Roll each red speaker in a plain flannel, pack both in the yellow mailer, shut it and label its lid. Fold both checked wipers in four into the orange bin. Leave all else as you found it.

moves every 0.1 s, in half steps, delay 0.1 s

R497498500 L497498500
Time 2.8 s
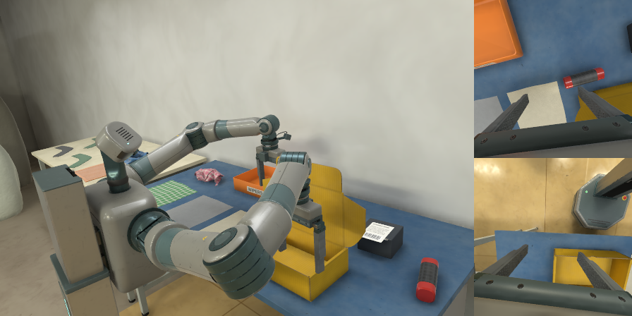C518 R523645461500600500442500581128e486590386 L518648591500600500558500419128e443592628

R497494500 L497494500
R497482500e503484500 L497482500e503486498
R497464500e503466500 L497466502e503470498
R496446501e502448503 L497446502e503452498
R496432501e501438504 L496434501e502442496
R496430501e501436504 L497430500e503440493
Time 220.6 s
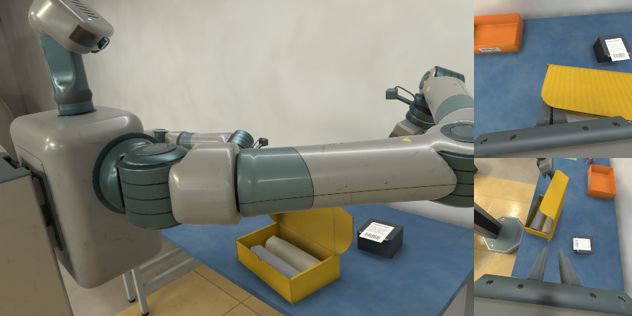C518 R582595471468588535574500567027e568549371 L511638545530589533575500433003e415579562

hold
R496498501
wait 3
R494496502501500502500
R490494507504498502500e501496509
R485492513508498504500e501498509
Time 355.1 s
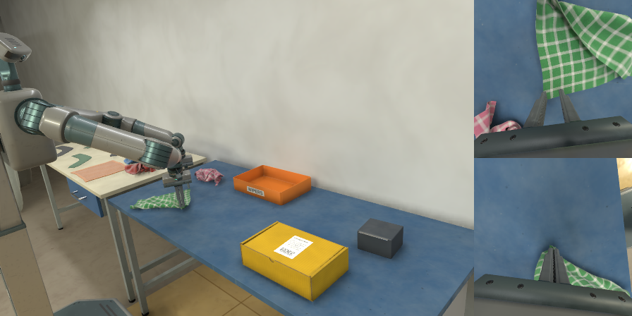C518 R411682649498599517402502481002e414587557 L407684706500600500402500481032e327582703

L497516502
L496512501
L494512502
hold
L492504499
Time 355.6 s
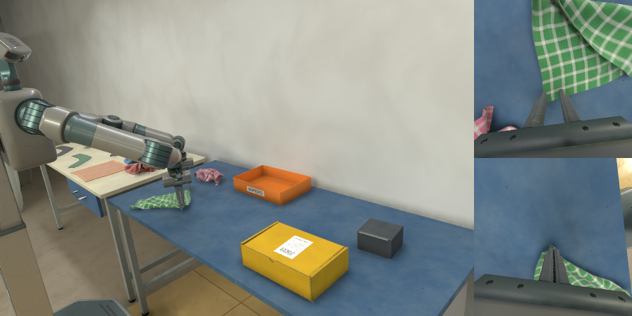C518 R411682649498599517402502481002e414587557 L407687706500600500401500485032e329586696

hold
L492504499500502500500
L492504499500502500493
hold
hold
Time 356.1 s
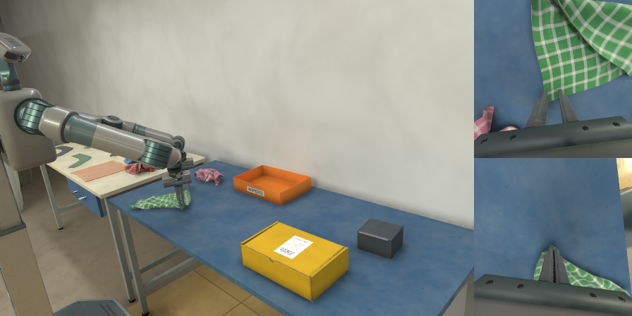C518 R411682649498599517402502481002e414587557 L407687706500600500401500485025e329586694

hold
L492504499500500500493
hold
hold
hold
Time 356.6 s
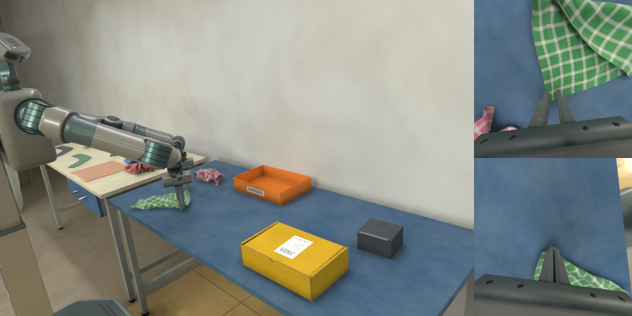C518 R411682649499599517402502481002e414587557 L407687706500600500401500485019e330586693

L489504498500500500492
hold
L489504498
hold
L489504498500500500495
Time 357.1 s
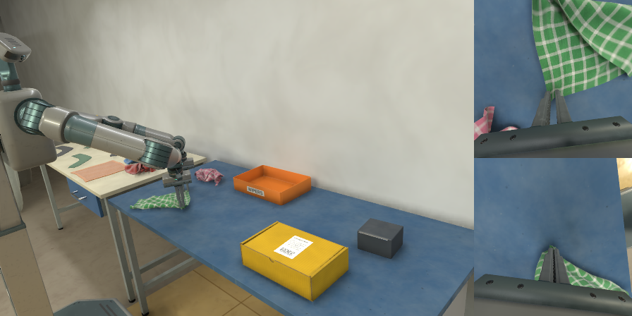C518 R411682649498599517402502481002e414587557 L407687706500600500401500486012e330586694

hold
hold
hold
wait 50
L489502498
L489500498
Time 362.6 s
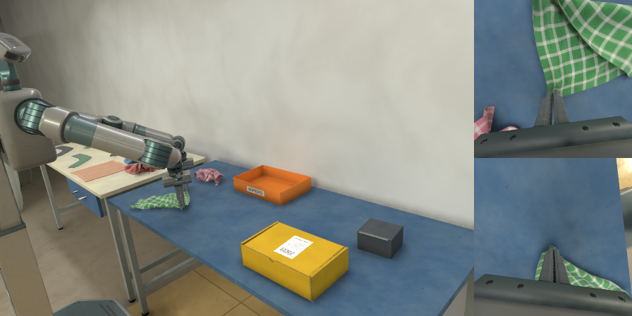C518 R411682649498599517402502481002e414587557 L407687706500600500401500486006e329586694

L489498498
L492498499500500500495
hold
L492498499
hold
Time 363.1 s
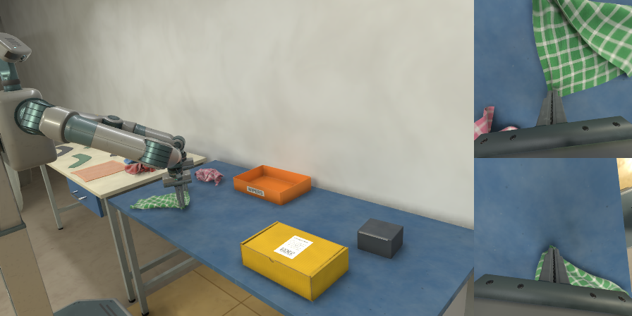C518 R411682649498599517402502481002e414587557 L407687706500600500401500486002e329586695

hold
hold
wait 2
R499482506499496498500 L488482504499496498500
R502464513499494498500 L483464510500492497500e485464569
R505438524498490497500 L475438520500486497500
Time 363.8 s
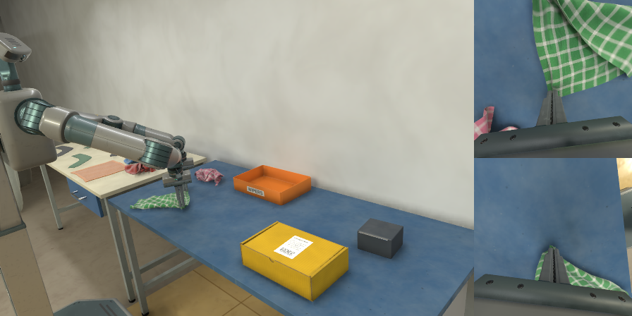C518 R411682649499599517402502481002e414587557 L407687706500600500401500485002e329585696

R505422531497488495500 L467418526500482497500
R507412534495484493500 L464406528499480498500
R510406535495484493500e519454538 L465400530500480497500
R511406536495484493500 L468400530500480497500
R511406539495484493500 L468402530502480499500e475428562
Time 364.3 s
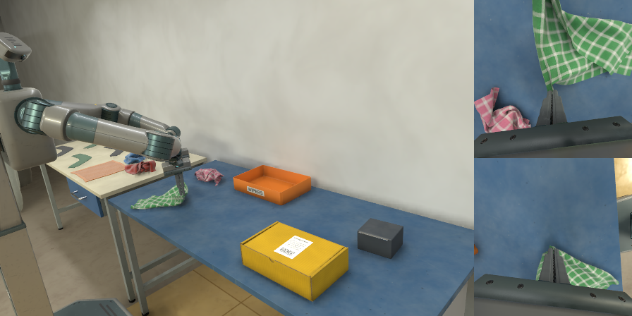C518 R413667655500599515404505472002e417580562 L402672711502600501403502474002e322571718

R510408542497482495500 L468402530502480499500e471426555
R510408542497482495500 L469402532500480497500e473428551
R510408542497482495500 L467402533500480497500e469432549
R509410543495482493500 L467404533502480496500e466436546
R510408545497482492500 L467404533502480496500e464434543
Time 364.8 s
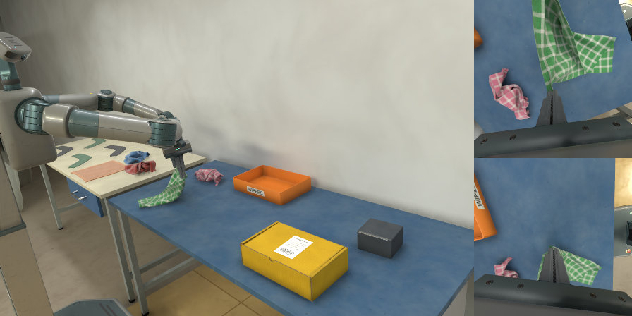C518 R415649663502599513408507461002e420571570 L396653717504600503408505461002e315555731

R511408546497482492500 L467404533502482496500
R512410548497484492500 L467404533501482494500
R512410548495484493500 L467404533501482494500
R512412548495482493500 L468404535501482494500
R512412548497482492500 L468404535502482496500e464442526
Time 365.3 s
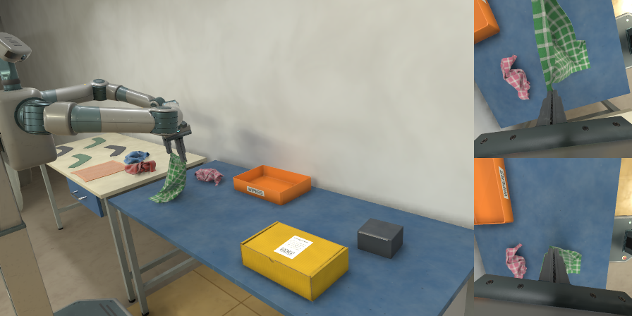C518 R418631672506599511414510450002e421562580 L390634724507600505414509449002e306542740

R513412550497482492500 L468404535502482496500e460438523
R510412549497482492500 L467406533502482496500
R511418546498484494500 L468412530502482496500
R509426543498486494500 L472422530502484496500
R508442536497488495500 L477436523502488496500
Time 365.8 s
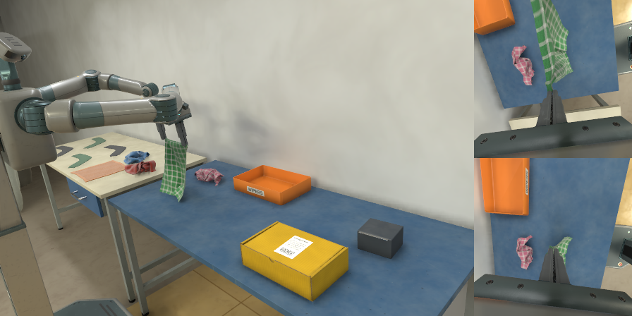C518 R421614682509599510422513439002e420552591 L384616730509599508421512439002e297529746

R507456527 L481450518502490499500
R506472515498494497500 L486468512
hold
hold
hold
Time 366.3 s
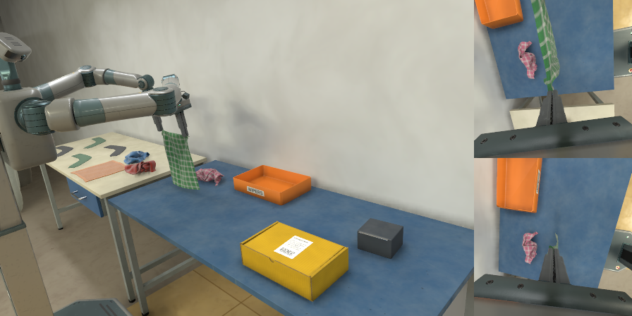C518 R422606688510599509426514434002e419547597 L381606734511599509426514435002e292524747

hold
hold
hold
hold
hold
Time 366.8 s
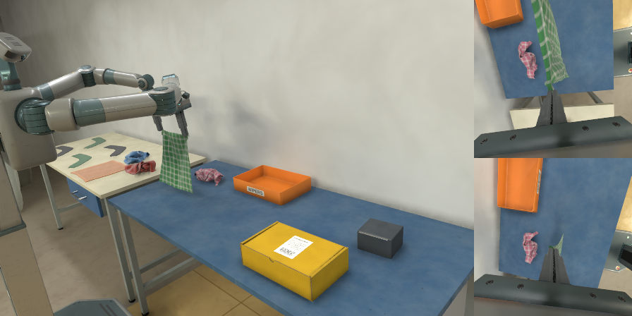C518 R422606688510599509426514434002e419547597 L381606734510599509426514434002e292524747

hold
hold
hold
hold
hold
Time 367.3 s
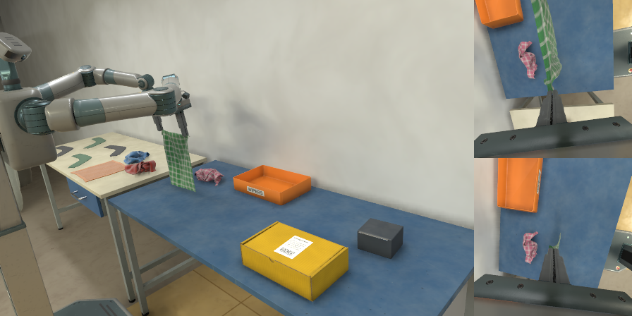C518 R422606688510599509426514434002e419547597 L381606734510599509426514434002e292524748

hold
hold
hold
hold
hold
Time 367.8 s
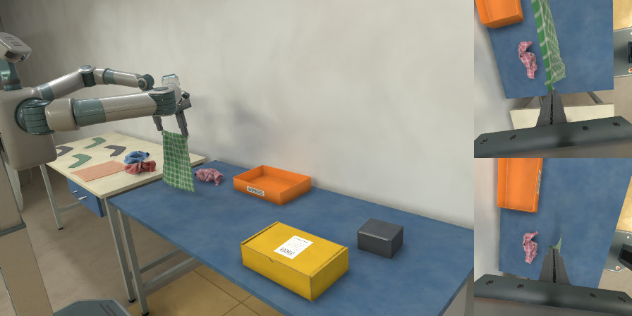C518 R422606688510599509426514434002e419547597 L381606734510599509426514434002e292524747

hold
hold
hold
hold
hold
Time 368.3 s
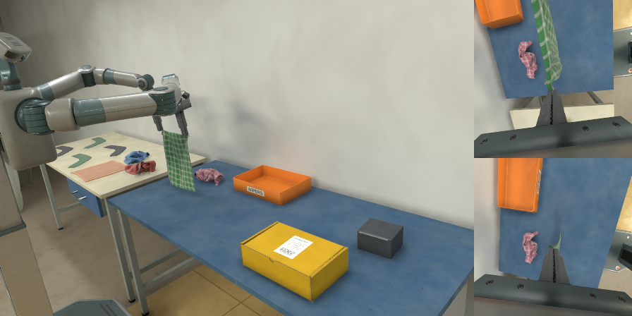C518 R422606688510599509426514434002e419547597 L381606734510599509426514434002e292524748

hold
hold
hold
hold
hold
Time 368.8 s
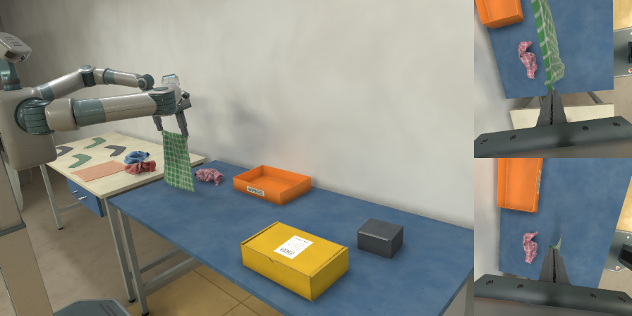C518 R422606688510599509426514434002e419547597 L381606734510599509426514434002e292524748

hold
hold
hold
hold
hold
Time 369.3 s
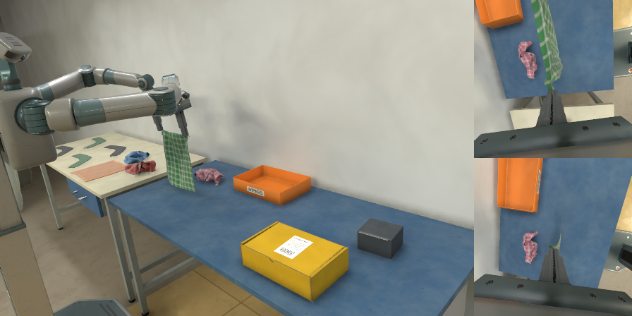C518 R422606688510599509426514434002e419547597 L381606734510599509426514434002e292524748

hold
hold
hold
hold
hold
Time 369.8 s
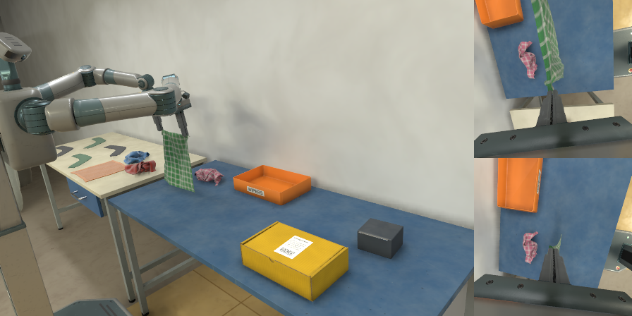C518 R422606688510599509426514434002e419547597 L381606734510599509426514434002e292524748

R490508490e500502497 L488508494
R482518481e502506486 L478520486
R469532470 L465534476
R461544462 L457544467
R455552458 L452550463e490518510
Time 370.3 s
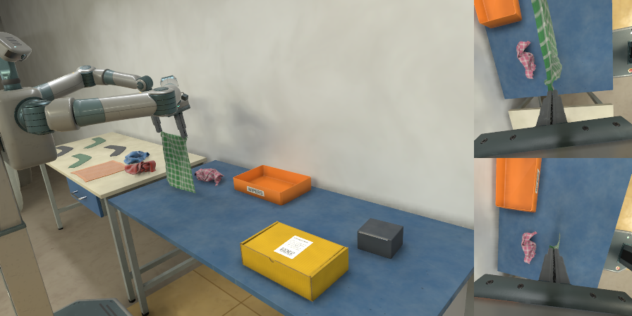C518 R420608686510599510426514434002e419548595 L379608732510599509426514434002e291524748

R451556456 L449554460e490520510
R451554456 L449556460e490522510
R451556456498502501500 L448556461e490520510
R451556456 L448556461498500501500
R450556454497502502500 L447556459498500504500
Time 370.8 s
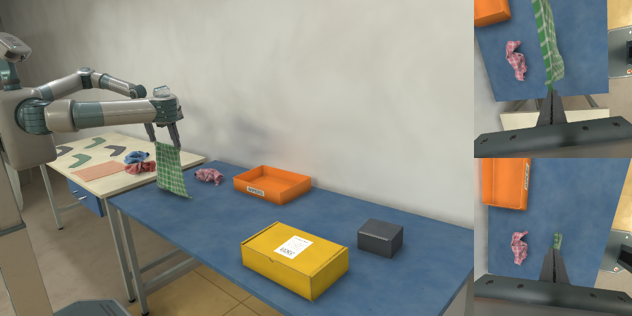C518 R411618679510599510426514434002e420554589 L370619724511599509426514434002e288527751

R450556454497500502500e499530478 L447556459
R450556454497500502500e499528478 L449556460498500504500
R451556456497500502500 L449556460
R451556456497500502500 L449558460498500504500
R451556456 L448558461498500504500
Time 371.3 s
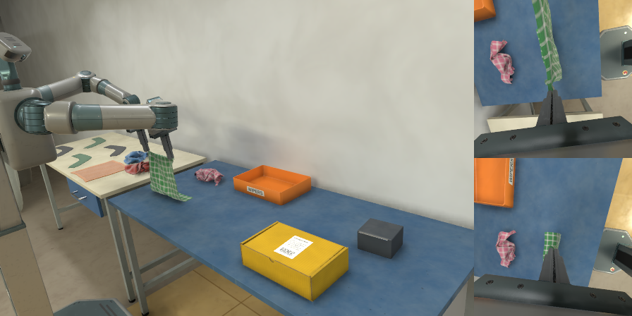C518 R402629670509599508426512434002e421560584 L361629716509599508426512434002e287532752

R451558456497500502500 L449556460
R450558454497500502500 L448558458498500504500
R450558454 L449556460e506532501
R451558456497502502500 L448558461498500504500
R453556458497502502500 L449556460
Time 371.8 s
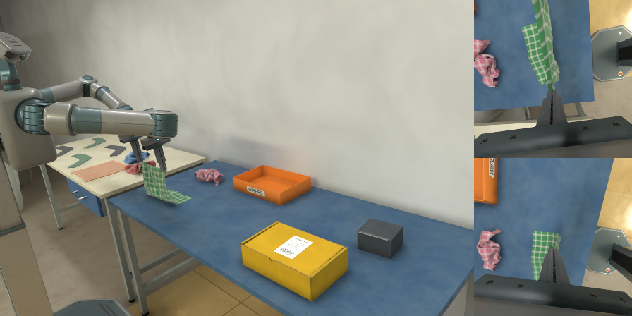C518 R393640662507599507426510434002e420567579 L352641708507600506425510434002e287538753

R455554458 L452554463
R461548462497500502500 L457550467500500503500
R467540467 L464540474
R474530474 L472532478500500503500
R482520481 L481520487
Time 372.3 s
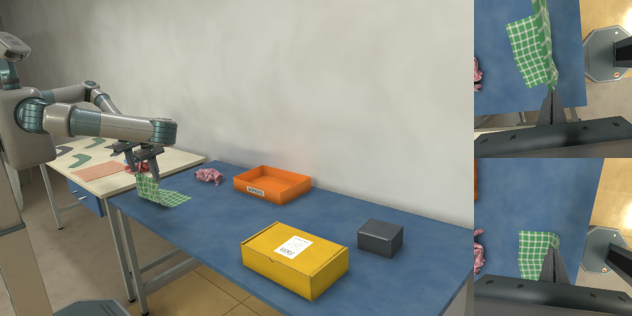C518 R385650655506600506425508434002e419573576 L344651701506600505425508434002e288545753

hold
hold
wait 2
L494500499
R499500496 L494502499
R507500500497498502500 L491510494498498501500
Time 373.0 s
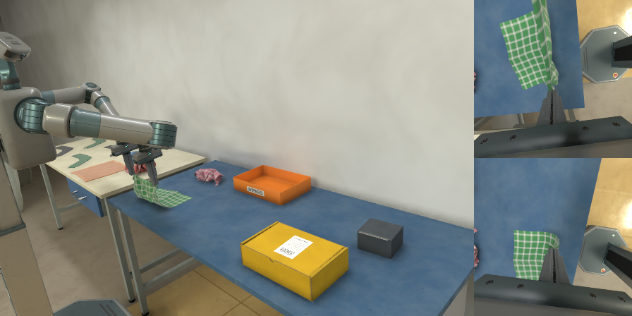C518 R383653653505600505425508434002e418575575 L342653699506600505425507434002e288547753

R517500507495496503500 L490522490498496504500
R532504517493494505500 L491532487496494505500
R543506526493494505500 L495536489495492506500
R549510531495494503500 L507534500496492505500
R552514535497496502500 L519528513496492505500
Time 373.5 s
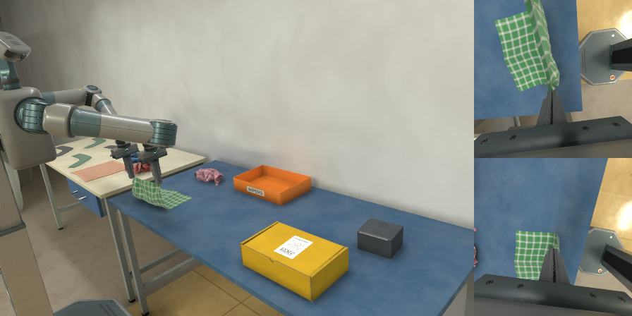C518 R387654657502600502428503431002e418574577 L342658697503600502427504431002e289551752

R550518536497496502500 L534522527498494504500
R550520536 L542520534498494504500
R546524534497496500500 L544520538498494504500
R543526533 L540522535
R539534531499496498500 L536528533500494503500
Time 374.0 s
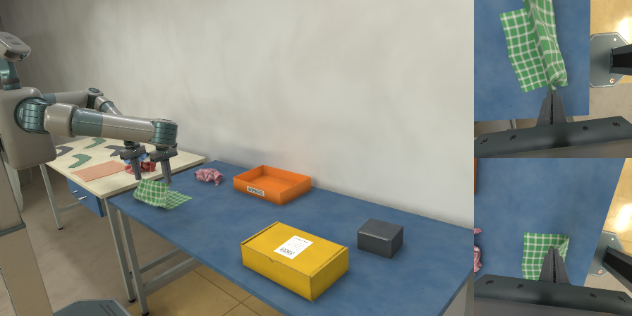C518 R397658665500600500430500429002e418575582 L349662703501600500431501428002e291554751

R538538529 L531534530
R535546529499496498500 L528540529500494500500
R534550527 L527542527502494499500
R530556525500496497500 L524546527
R528558522 L522548524503494500500
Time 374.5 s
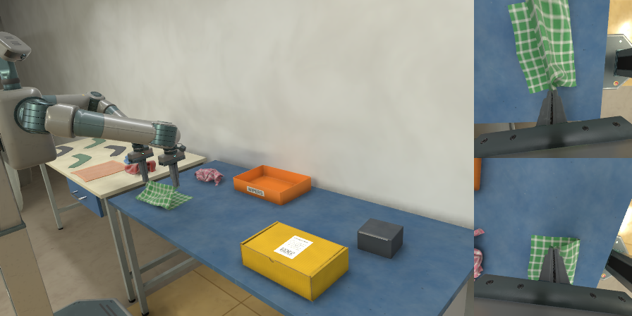C518 R404666671499600500431499427002e416578589 L356669709500600499433500425002e292559749

R526558519500496497500 L521548522
R523558518 L519548520500494500500
R520554515 L517546520500494500500e512536486
R516550513500498500500e490528527 L513542518e512530486
R511542509 L508536514500496500500
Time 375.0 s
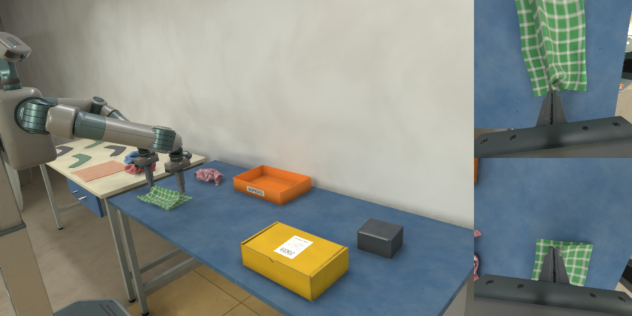C518 R409677676500600500433500426002e412584594 L360679714500600500436500423002e295566747

R508532504 L505526511
R504520502 L502516506
L498508504503498500500
R500504497500500497500
hold
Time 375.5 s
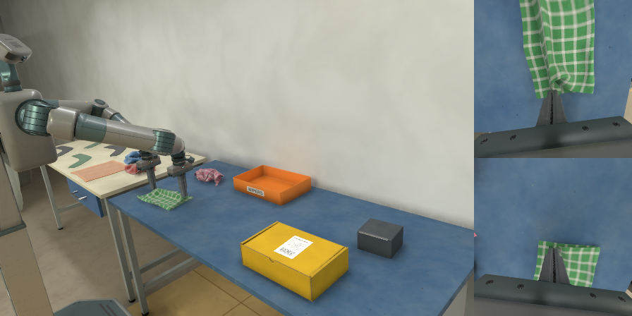C518 R410683678499600500433500425002e411587597 L362683715500600500438500422002e296570745

hold
hold
R501502494 L501502504
R503504493 L504502509
R503506493 L508504514
R505506494 L511504519
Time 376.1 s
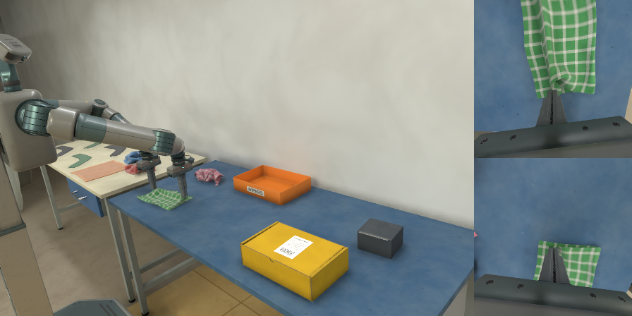C518 R410683678500600501434500425002e411587597 L362683716500600500438500422002e296570745

R505508494 L513504522
R507508493 L515504524
L511504522
R504506492 L507504517
hold
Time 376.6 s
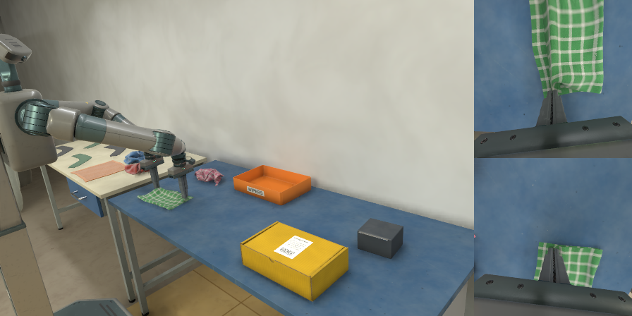C518 R411684678500600501434500425002e411588596 L366684720501600500438500422002e297571744

hold
hold
hold
R503504493 L497500502
R503508493 L497500500
R503510493
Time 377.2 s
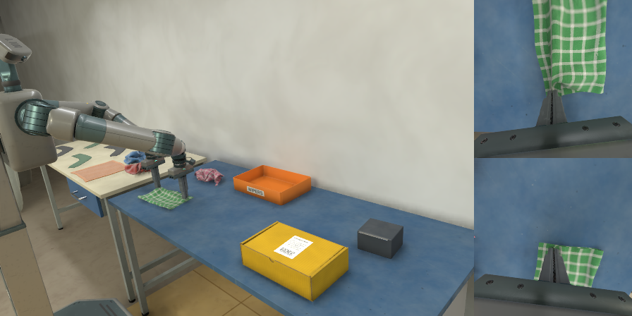C518 R411685678499600501434500425002e411588596 L367684721501600500438500422002e297572744

R503510493
hold
R503504493497500500510 L497500502501500502510
R505502497497500500508 L498500504501500502507
R504502499499500498508 L500500503500500500513
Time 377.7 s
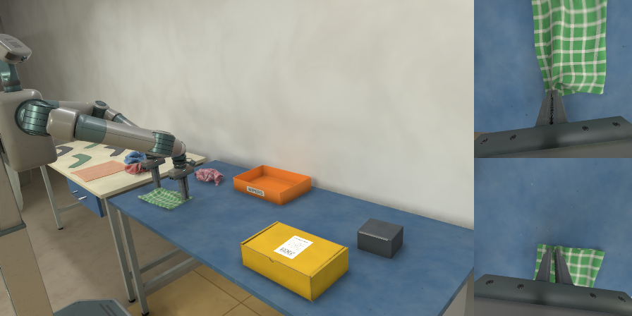C518 R411686677500600500434500425012e410589597 L367684721500600500438500421010e297572744

R503500505 L501500502
R505500507500500500507 L501500502500500500503
R506500508500500500500 L502498503
R506500508500500500508 L503494500500500500504
R506500508 L500488500
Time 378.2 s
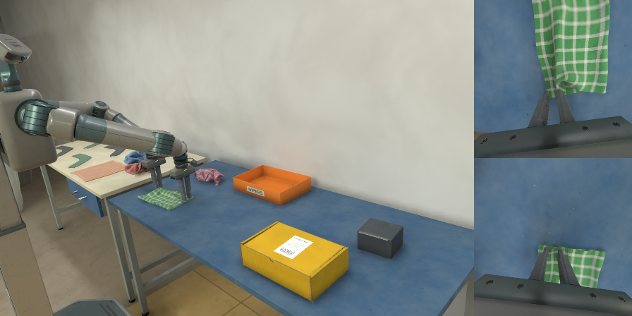C518 R413687678500600500434500425031e410589598 L367684721500600500438500421024e298572743

R505498507 L500482500500500500504
R503488505 L497476500
R501476502 L499472498500500500504e504482502
R500460500 L499470498
R499452498500500500503 L499470498
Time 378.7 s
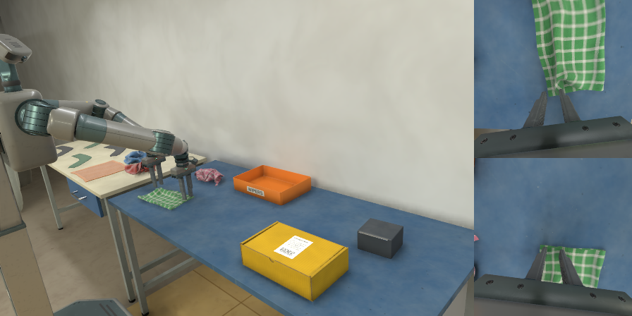C518 R414685680500600500434500425032e410589599 L368681722500600500438500422032e297570744

R497460500 L497476500
hold
L497494500
hold
hold
hold
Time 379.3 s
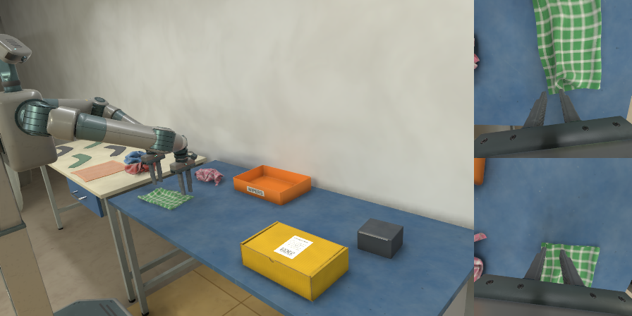C518 R414679680500600500434500425035e411586598 L368677722500600500438500421032e297567745

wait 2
L490502493
L481506487
L472514481
L469520478
L472530478
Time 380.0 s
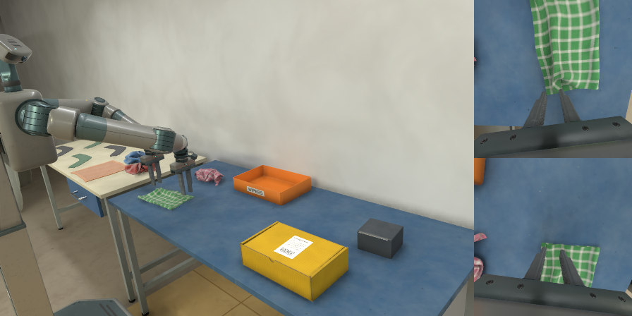C518 R414679680500600500434500425035e411586598 L366678720500600500438500422032e296567745

L479538481
L486536488
L493530493
L497518500e506514491
L502510503e509506491
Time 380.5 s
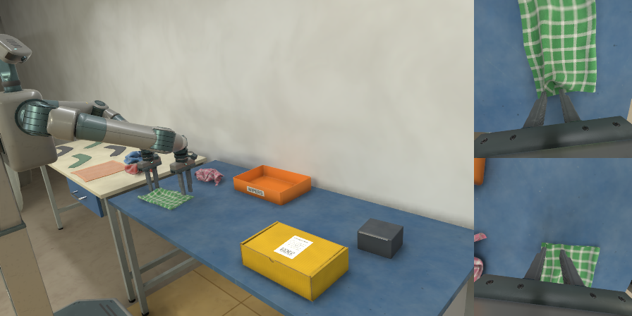C518 R414679680500600500434500425035e411586598 L362685717500600500438500422032e296572745

L508502511
L514500517
L520498525
L523498528
L524498530
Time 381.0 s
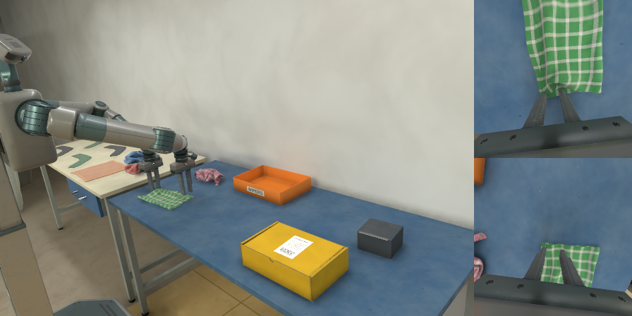C518 R414679679500600500434500425035e411586598 L364687719500600500438500422032e297572744

L523498528
L520498525
L515496521502500499503
L513482515
L511468509
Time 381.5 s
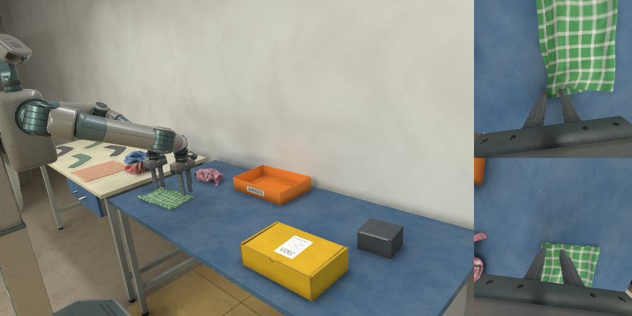C518 R414679680500600500434500425035e411586598 L369686725500600500438500421035e298574742

L510454507
L508452504e507472503
L505462504
hold
hold
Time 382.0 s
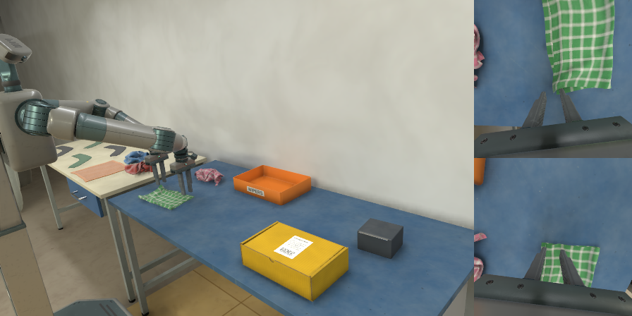C518 R414679680500600500434500425035e411585598 L371679727500600500438501422035e299569743

hold
hold
R491494494502508499500 L502496496500508500503
R484490487502516499505 L508494494500516500506
R473486480503526500500 L513490491499528498500
R467484477503534500508 L518488487499536498503
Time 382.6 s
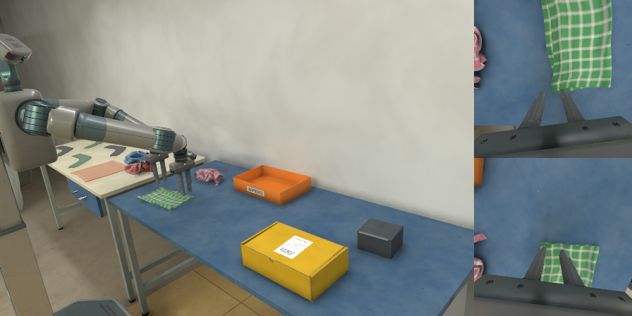C518 R413679679500600500431500427036e412586597 L372678727500600500435500424041e299568743

R459484477503540500500 L518488484499542498500
R457484477501542502503e504502475 L520490483499544498503
R457486477501544502500e504502478 L520492483499544498500
R458488479501542502503 L520492481499544498503
R458490483503542500500 L520492481499544498500
